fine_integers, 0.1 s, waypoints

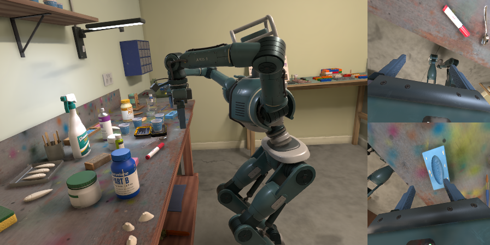R 405 -339 64, 0 0 -100, 85 -52 0, 72. L 416 273 149, 0 0 -100, 0 -100 0, 110. Base. Camera 453 1094 392, -5 -95 -29, -99 8 -10
40476,-33867,6386,27382,15308,-7,7200,41595,27314,14855,-31415,-1,-16,11000,0,0,0

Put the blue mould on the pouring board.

40480,-33812,6415,27373,15304,5,7200,41605,27377,14827,-31416,-3,-4,11000,840,-2428,531
